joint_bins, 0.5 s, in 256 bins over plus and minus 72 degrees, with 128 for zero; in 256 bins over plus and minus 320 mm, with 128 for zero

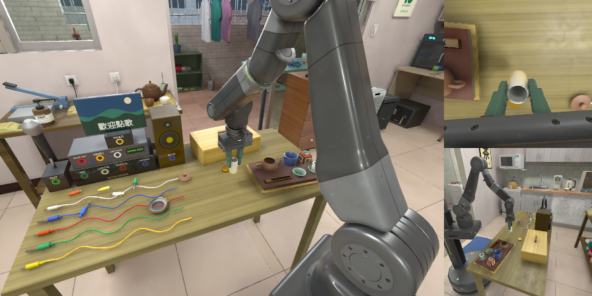R joints 4 39 93 0 48 10, 522 -93 112, 0 0 -100, 24 97 0, 30. Torso joints 449. Base. Camera 71 342 574, 65 -54 -54, -63 -77 1

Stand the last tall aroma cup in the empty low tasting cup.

159 121 135 128 128 97 62 128 128 128 128
